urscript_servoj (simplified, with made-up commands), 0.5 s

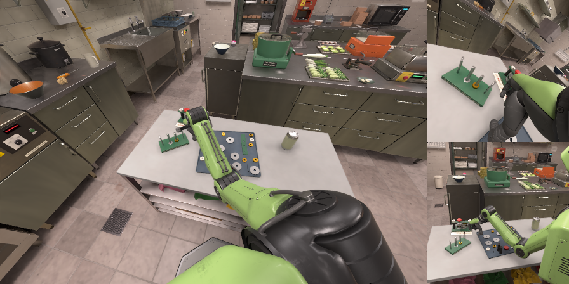R joints 33 3 92 -87 0, 635 -184 96, 0 -4 -100, 100 -3 1, 35, tips 15 12 111, 15 81 112, 6 43 74, -10 40 66. Torso joints 578. Head -28 49. Camera 119 -37 633, 58 -31 -75, -48 -88 0
servoj([0.5737, 0.0503, 1.5997, -1.5230, 0.0018])
rq_move(161)
set_thumb([0.015, 0.012, 0.111])
set_index([0.015, 0.081, 0.112])
set_middle([0.006, 0.043, 0.074])
set_ring([-0.010, 0.040, 0.066])
set_torso([0.578])
set_head([-0.4951, 0.8473])

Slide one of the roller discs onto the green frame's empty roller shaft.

servoj([0.3261, 0.1821, 1.7759, -1.4705, 0.4713])
set_index([0.015, 0.081, 0.113])
